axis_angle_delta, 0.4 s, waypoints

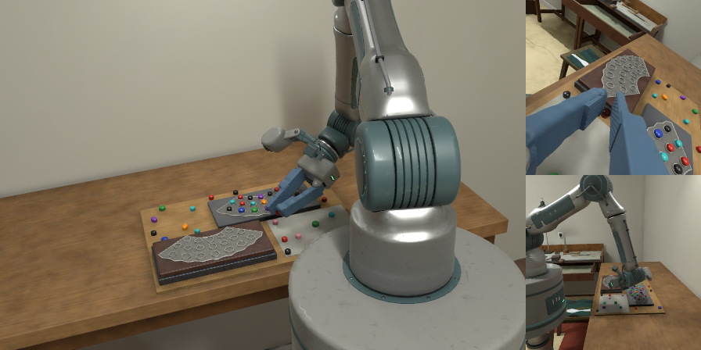R 402 194 78, -51 70 -49, 76 64 13, 11. Base. Camera -724 154 755, 88 5 -47, 1 -100 -8

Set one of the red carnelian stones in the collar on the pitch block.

position: -1.5 9.0 -0.2; rotation: -0.59 0.48 -0.65 0.8; gripper: 0.7
base: 0.0 0.0 0.0
